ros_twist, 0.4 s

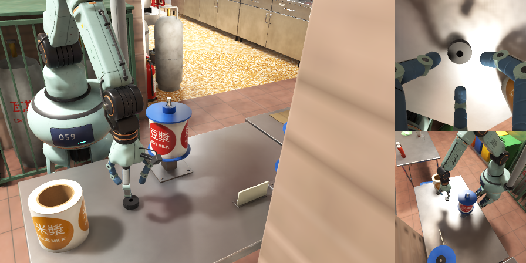R 461 169 80, -1 0 -100, 32 -95 0, 58, tips 0 -37 146, 32 18 146, -32 19 146. Camera 1162 130 659, -82 27 -51, 29 96 4

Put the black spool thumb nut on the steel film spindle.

twist: {linear: {x: -0.001, y: 0.001, z: -0.027}, angular: {x: 0.00, y: 0.00, z: 0.00}}
gripper: {position: 0.058}
thumb: {thumb_x: 0.000, thumb_y: 0.000, thumb_z: 0.000}
index: {index_x: 0.000, index_y: 0.000, index_z: 0.000}
middle: {middle_x: 0.000, middle_y: 0.000, middle_z: 0.000}
